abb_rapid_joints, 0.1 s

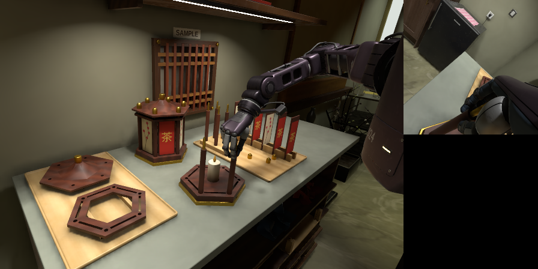R joints 93 82 -115 131 86 -35 -15, 360 -195 159, 2 3 -100, 50 86 4, 8, tips 12 28 104, 20 49 106, 5 48 105, -9 36 47, -18 35 43. Torso joints 769. Base. Camera 293 394 446, 25 -89 -37, -96 -29 6
MoveAbsJ [93.4,81.8,-114.5,130.8,86.2,-35.5,-15.1], vmax, fine, tool0;
g_MoveTo 8.4;
Set_thumb [12.4,27.5,104.1];
Set_index [20.4,48.9,105.6];
Set_middle [5.3,48.0,105.4];
Set_ring [-8.7,36.3,47.0];
Set_little [-18.2,34.7,42.7];
Set_torso [769.2];
Set_base [0.0,0.0,0.0];

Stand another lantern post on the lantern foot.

g_MoveTo 10.1;
Set_thumb [12.4,25.5,104.1];
Set_index [20.4,50.9,105.6];
Set_middle [5.2,50.1,105.4];
Set_ring [-8.8,36.6,46.9];
Set_little [-17.9,34.7,42.6];
Set_base [-0.1,0.0,0.0];
